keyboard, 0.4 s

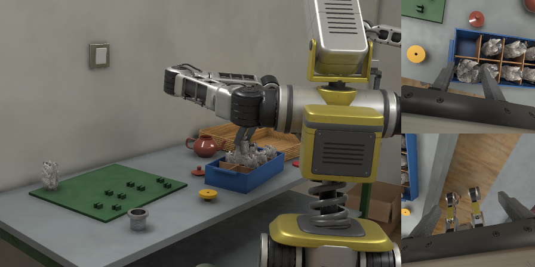R 507 281 1626, 0 100 0, 100 0 -8, 110. L 156 446 1651, -33 91 26, 61 0 79, 52. Base. Camera 619, 1 25 97, 100 -4 0

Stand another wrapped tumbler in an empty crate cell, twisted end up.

L> d2 f2 x6
